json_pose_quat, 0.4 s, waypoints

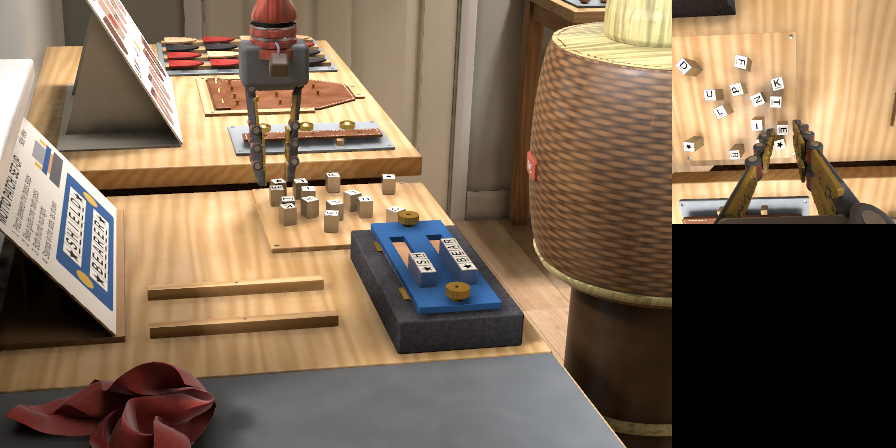R 577 41 57, 0 0 -100, 99 16 0, 28. Camera 527 1555 555, -2 -93 -36, -100 2 1
{"arm": {"position": [0.577, 0.041, 0.057], "rotation": [0.002, -0.646, -0.763, 0.002], "gripper": 0.028}}

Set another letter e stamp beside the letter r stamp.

{"arm": {"position": [0.575, 0.041, 0.043], "rotation": [0.000, -0.649, -0.761, 0.003]}}
